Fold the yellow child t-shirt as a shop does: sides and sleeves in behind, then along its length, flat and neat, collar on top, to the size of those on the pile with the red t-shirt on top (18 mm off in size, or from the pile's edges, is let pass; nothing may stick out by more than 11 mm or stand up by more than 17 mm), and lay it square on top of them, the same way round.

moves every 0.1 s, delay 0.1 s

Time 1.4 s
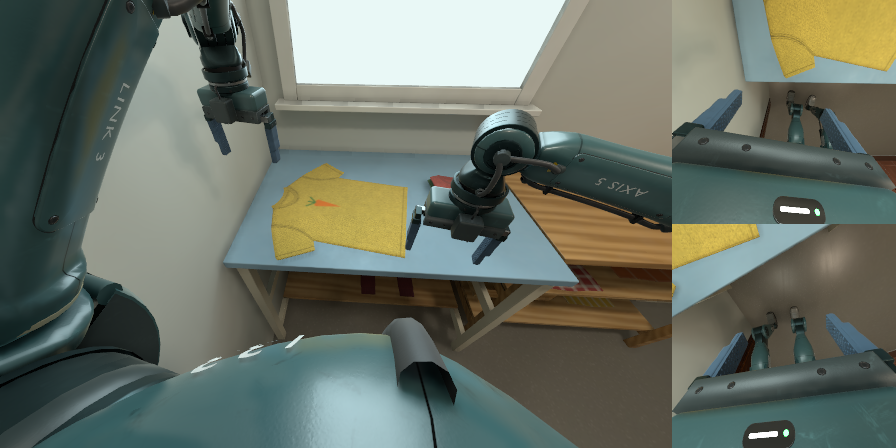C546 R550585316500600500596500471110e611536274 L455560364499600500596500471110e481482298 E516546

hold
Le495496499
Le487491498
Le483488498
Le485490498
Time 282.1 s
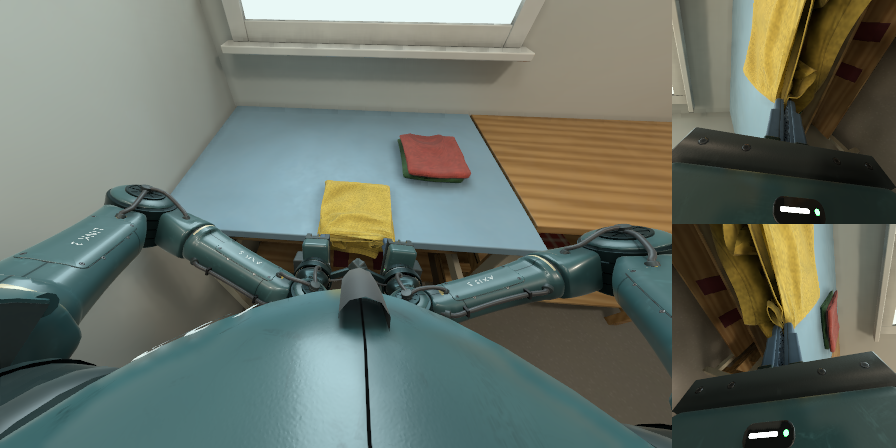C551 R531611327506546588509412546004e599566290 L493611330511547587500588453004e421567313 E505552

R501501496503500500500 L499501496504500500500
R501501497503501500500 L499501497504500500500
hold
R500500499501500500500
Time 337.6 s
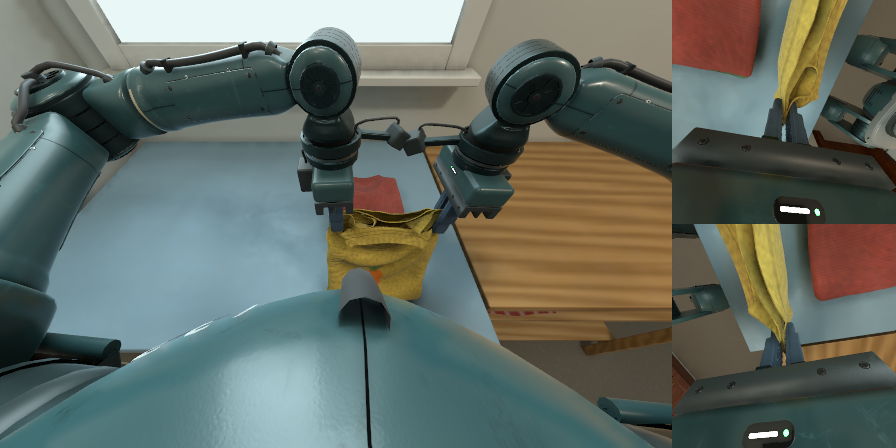C551 R543575311495600496500504600006e613536286 L500572311505600495500495400007e423531321 E505552

R499499510 L499500511499500500500
R499500512 L499500512
R499500513 L499500513
R499500513 L499500513
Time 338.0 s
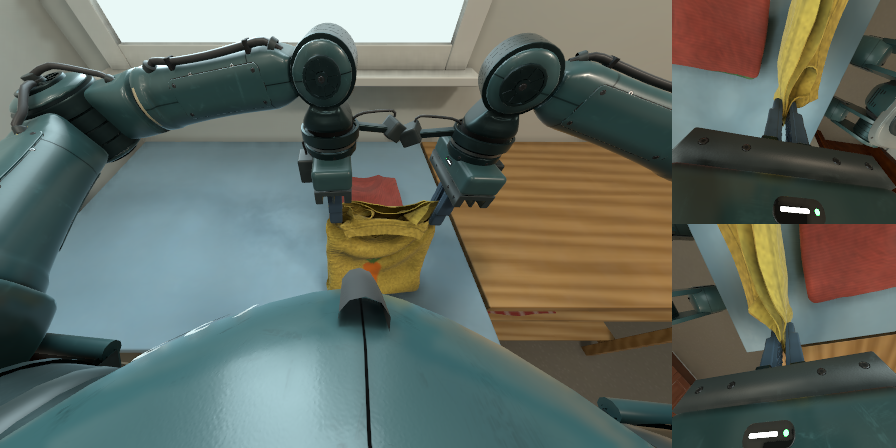C551 R543575316495600495500505600006e612536288 L500572316505600494500494400007e423532321 E505552

R499500514 L499500514
R499500515499499500500 L499501515
R500500515 L500501516499500500500
R499500516 L500501517
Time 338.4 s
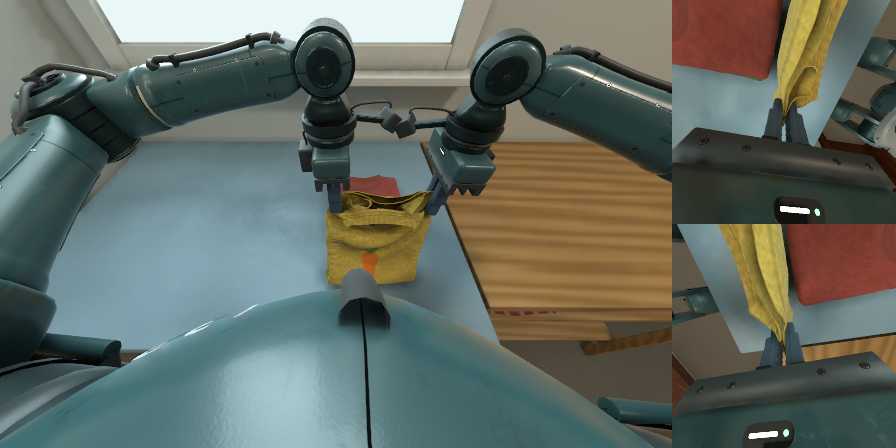C551 R542575322495600494500506600006e609536290 L500573322505600494500494400007e423532321 E505552

R499500517499500500500 L499500517499500500500
R499500518 L499501518499500500500
R499501519499500500500 L499502519
R500502519499500500500 L500503520499500500500
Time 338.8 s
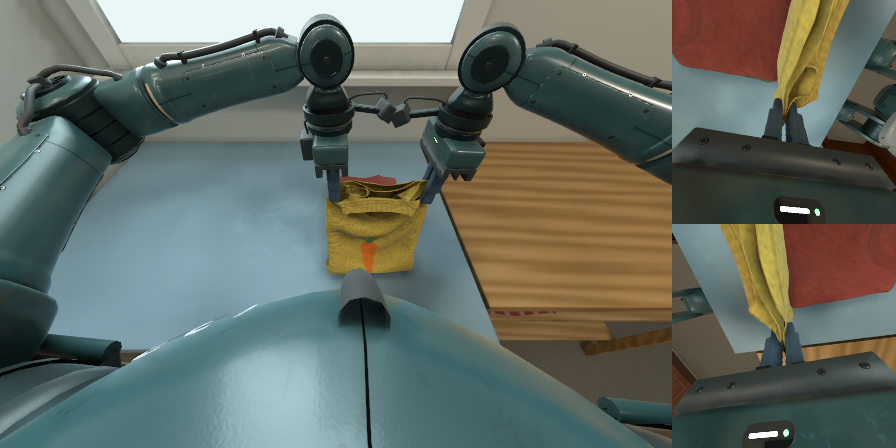C551 R542575328495600492499508600006e606536293 L500573329505600492500492400007e424533321 E505552

R500503519499500500500 L500504520499500500500
R500504519499500500500 L500505520499500500500
R499505519498500500500 L500506519499500500500
R500506518 L500507518498500500500
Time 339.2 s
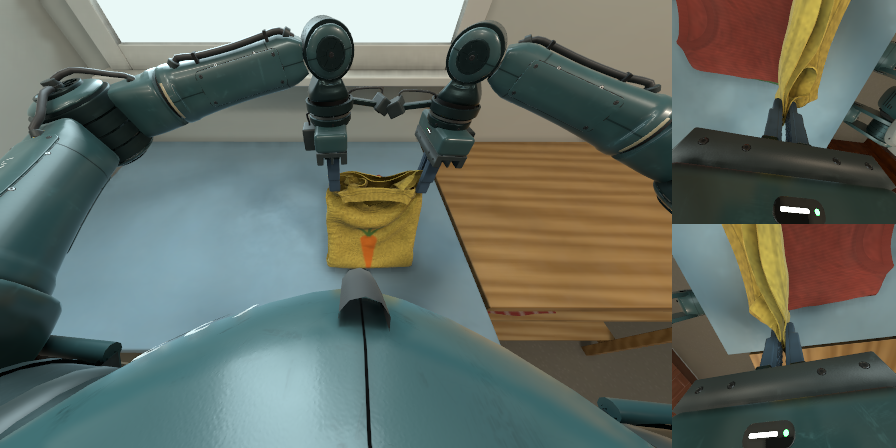C551 R542576335495599491499509600006e602536296 L500574336505599490500490400007e426534322 E505552

R500508518499500500500 L500509518
R500510518499500500500 L500511518499500500500
R499511517 L500512517
R499512516499500500500 L500513517499500499500e505501501
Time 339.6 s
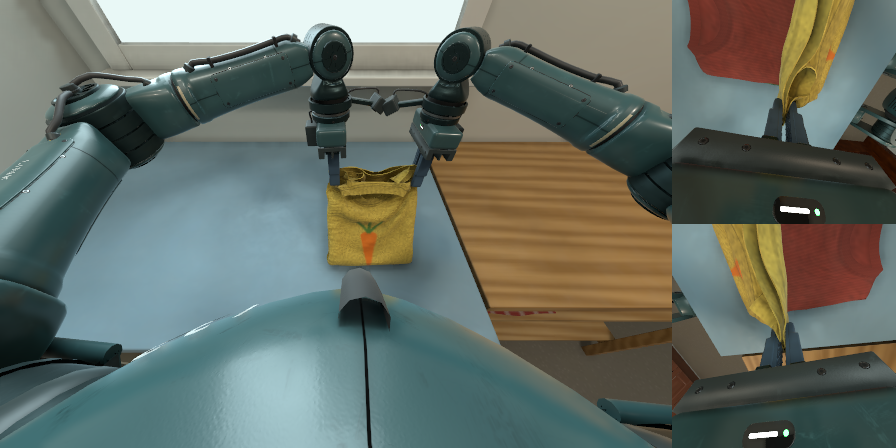C551 R542579344495599488499512599006e598538299 L500578345505599488500488401007e428535322 E505552

R500513516e490501506 L501513516e506501501
R500513516499500500500 L501513516499500500500e509506501
R500512516 L500514515e509508501
R500513514499500500500 L500514515499500500500e509505501
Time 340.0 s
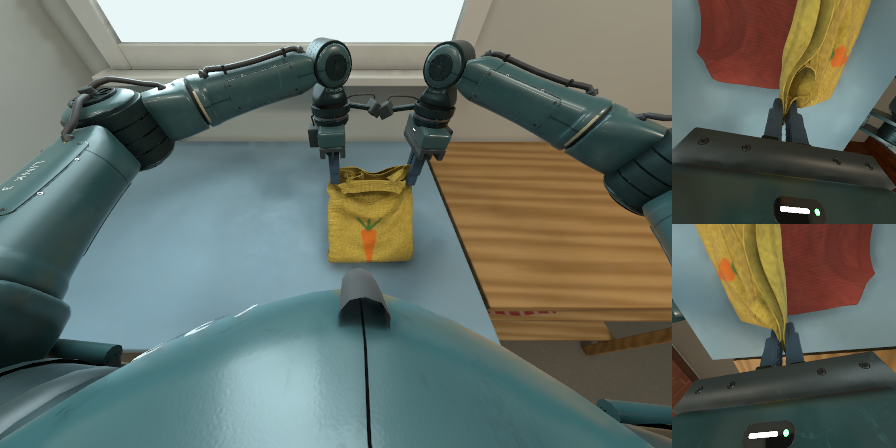C551 R542585351495599487499513599006e593538302 L500584352505599487499487401007e432537323 E505552

R500513514 L500513514
R499512514 L500512514
R500512513500500500500 L500512513500500500500
R500511512 L500512513499500500500
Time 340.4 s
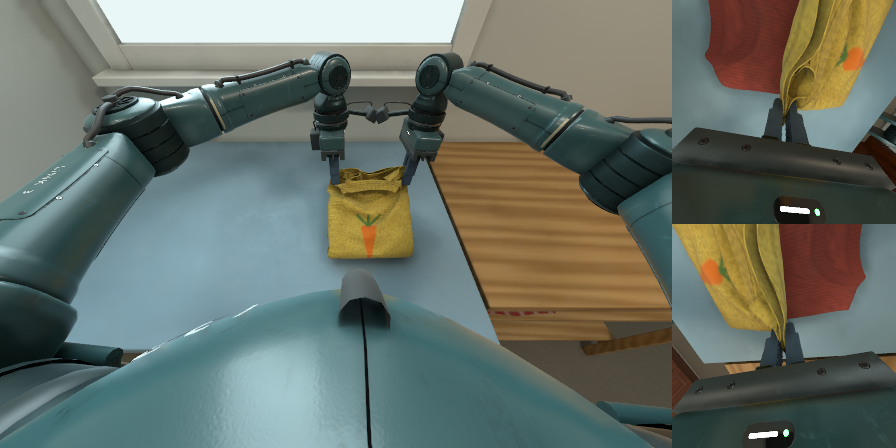C551 R543590357495599486499514599006e589540304 L500590358505599486499486401007e435539323 E505552

R500511512499500500500 L500512512
R500511511 L500511511
R500511510 L500510511
R500510510 L500509511
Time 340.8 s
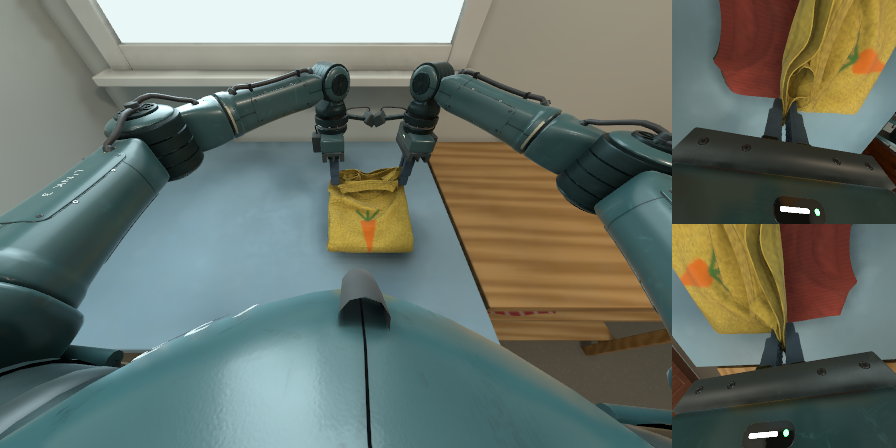C551 R543595362495599484499516599006e584542306 L500595363505599484499484401007e439541323 E505552

R500509510 L500509510
R500508509 L500508509
R500507508 L500508508
R500506507 L500507507
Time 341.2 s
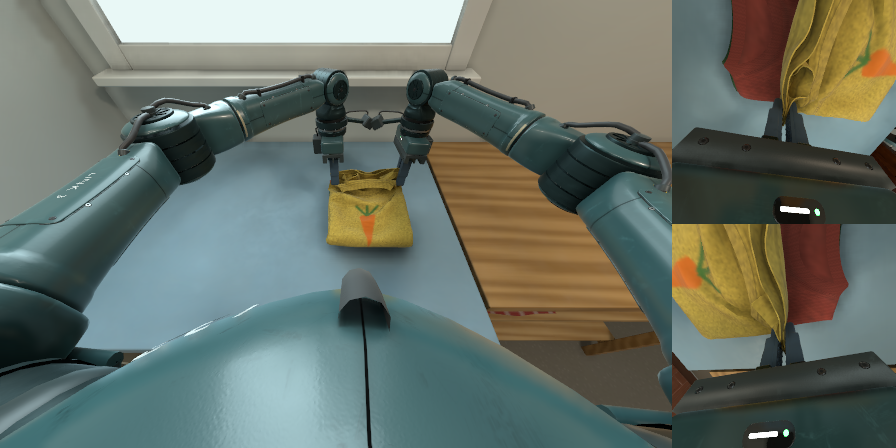C551 R543598366495599484499515599006e579543307 L500598367505599485499485401007e443542323 E505552

R500506507 L500506507
R499505506 L500505506
R500504505 L500505505
R500503503 L500503503
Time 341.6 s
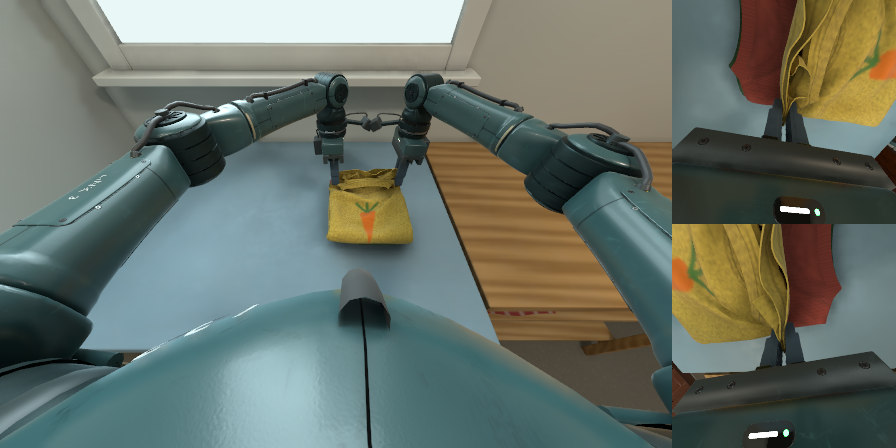C551 R543601368495599485499515599006e576544308 L501601369505599484499484401007e447543323 E505552

hold
hold
L500500501
hold
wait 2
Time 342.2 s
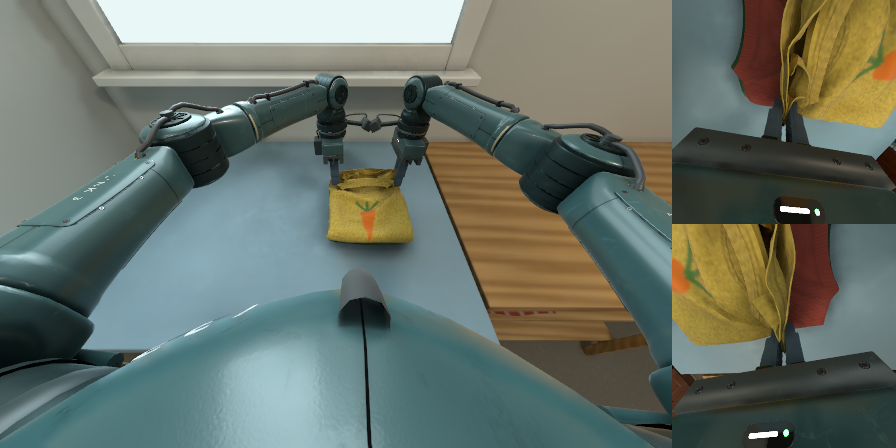C551 R543602369495599485499515599006e575544309 L501602370505599484499485401007e448544323 E505552

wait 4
R500500502 L500501502
R500500504499500500500 L500501504499500500500
R500501506 L501502506
R500502507499500500500 L501502506499500500500
R500504507499500500500 L501504506499500500500
